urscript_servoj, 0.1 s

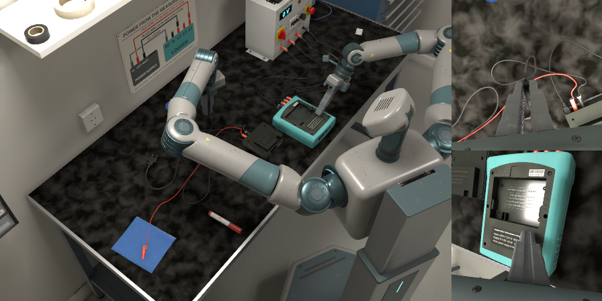R joints 106 45 -104 118 -64 55 -139, 501 -79 71, -9 51 -85, 38 -78 -51, 0. L joints 120 48 -112 93 -74 87 49, 638 339 143, 7 1 -100, 12 -99 0, 10. Torso joints 636. Base. Camera -600 790 1501, 59 -25 -77, -42 -91 -3
servoj([1.8516, 0.7785, -1.8218, 2.0629, -1.1100, 0.9657, -2.4229]) # right
rq_move(255) # right
servoj([2.0860, 0.8360, -1.9539, 1.6299, -1.2875, 1.5188, 0.8500]) # left
rq_move(236) # left
set_torso([0.636])
set_base([0.000, 0.000, 0.0000])

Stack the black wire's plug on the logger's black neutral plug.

servoj([1.8433, 0.7742, -1.8333, 2.0666, -1.1313, 0.9553, -2.4158]) # right
servoj([2.0439, 0.6851, -1.9414, 1.5892, -1.2647, 1.4789, 1.0912]) # left
rq_move(254) # left
set_base([0.000, 0.000, 0.0002])
